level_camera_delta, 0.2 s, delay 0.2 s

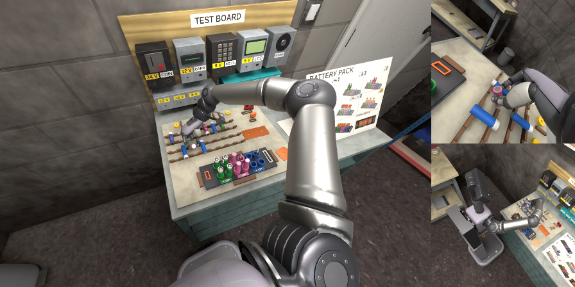R -86 480 365, 8 97 -22, -94 0 -34, 6, tips 13 26 105, 13 52 105, 6 37 57, -8 35 51. Base. Head -25 52. Camera 1386, 0 79 62, 100 0 0

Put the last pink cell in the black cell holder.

R492457523510500503494t500506498i501494498m500500500r500500500 B500500500
